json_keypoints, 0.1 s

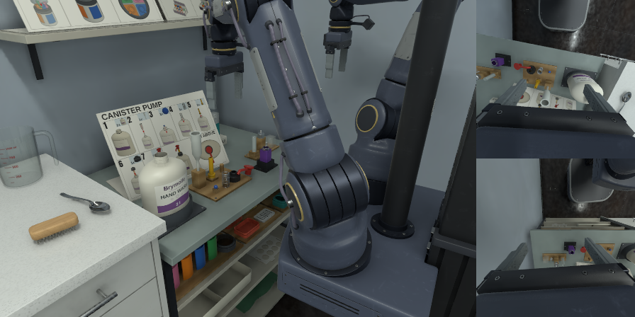R 271 -412 371, 0 0 -100, 0 100 0, 110. L 445 -45 342, 0 0 -100, 0 100 0, 110. Base. Camera -97 691 599, 51 -74 -43, -83 -56 -2
{"right": {"points": [271.8, -412.5, 491.4, 271.4, -477.0, 371.1, 271.5, -347.0, 371.7]}, "left": {"points": [445.7, -45.3, 462.2, 445.3, 20.2, 342.5, 445.3, -109.8, 341.9]}, "base": [0.0, 0.0, 0.000]}

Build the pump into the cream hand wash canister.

{"right": {"points": [270.4, -410.4, 492.4, 270.0, -475.0, 372.2, 270.0, -345.0, 372.7]}, "left": {"points": [444.3, -43.2, 463.0, 444.0, 22.2, 343.2, 443.9, -107.8, 342.8]}, "base": [18.0, -19.9, -0.039]}
